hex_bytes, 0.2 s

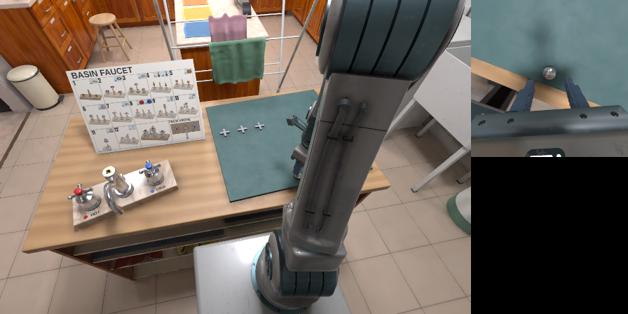R 220 603 406, 0 100 0, 74 0 68, 49. Base. Camera 680, 0 80 59, 100 0 0

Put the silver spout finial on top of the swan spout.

8057F78A28008008008E2800800800
